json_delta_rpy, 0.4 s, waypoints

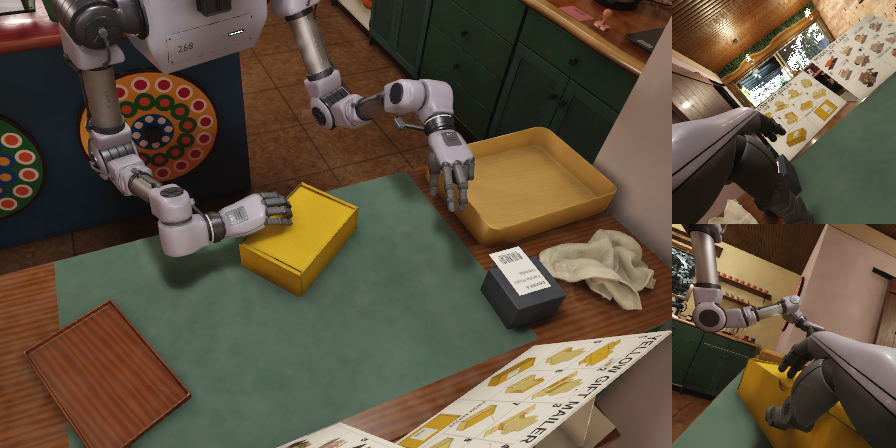R 342 -37 68, -5 75 -66, 35 63 69, 50, tips 15 15 124, 23 79 125, 5 79 126, -14 80 122, -35 80 110. L 604 220 172, 42 -21 -88, -79 40 -47, 96, tips 15 12 123, 26 -105 124, 5 -106 125, -11 -39 67, -27 -37 61. Base. Camera 1038 -478 888, -51 47 -72, 63 77 5

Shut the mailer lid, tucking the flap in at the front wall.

{"right": {"position": {"x": -3.0, "y": -1.3, "z": 30.7}, "rotation": {"roll": -0.1, "pitch": 0.1, "yaw": 0.0}, "thumb": {"thumb_x": -0.3, "thumb_y": -0.1, "thumb_z": -0.2}, "index": {"index_x": -0.1, "index_y": 0.2, "index_z": 0.0}, "middle": {"middle_x": 0.0, "middle_y": 0.2, "middle_z": 0.0}, "ring": {"ring_x": 0.1, "ring_y": -1.3, "ring_z": -1.1}, "little": {"little_x": 0.1, "little_y": 0.4, "little_z": 0.1}}, "left": {"position": {"x": 24.0, "y": 13.5, "z": -6.8}, "rotation": {"roll": 0.4, "pitch": 0.9, "yaw": 1.8}, "grip": 0.78, "thumb": {"thumb_x": 0.2, "thumb_y": -17.1, "thumb_z": 1.1}, "index": {"index_x": -1.4, "index_y": 14.2, "index_z": 1.1}, "middle": {"middle_x": 0.0, "middle_y": 12.4, "middle_z": 0.0}, "ring": {"ring_x": 0.0, "ring_y": -1.0, "ring_z": -1.4}, "little": {"little_x": 0.2, "little_y": -0.4, "little_z": -1.7}}}
